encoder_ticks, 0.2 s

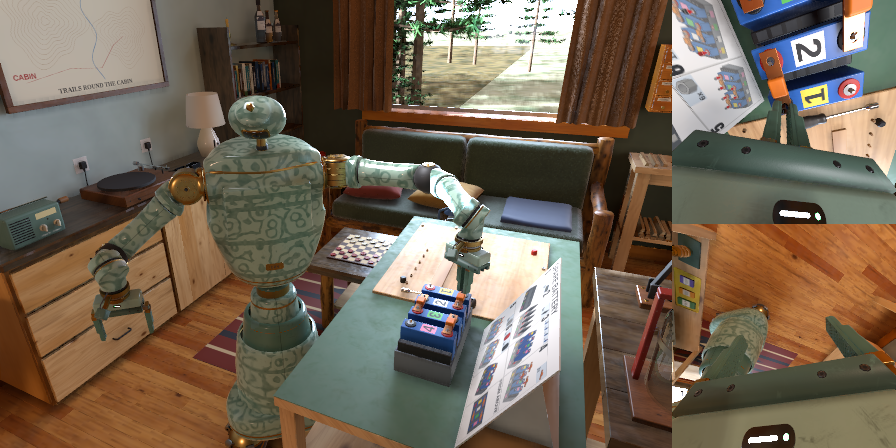R joints 16 52 3 113 164 164 124, 374 -430 49, -9 0 -100, 0 -100 0, 110. L joints 104 54 -98 65 128 -107 155, 569 457 146, 1 0 -100, -94 -35 -1, 9. Torso joints 303. Base. Camera 1474 -119 802, -88 22 -41, 25 97 -2
2229,2641,2081,3336,3918,3919,3456,110,3235,2668,938,2787,3504,830,3811,9,303,0,0,2048

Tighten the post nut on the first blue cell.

2228,2641,2082,3336,3918,3919,3456,110,3204,2671,993,2790,3491,803,3519,0,303,0,0,2048
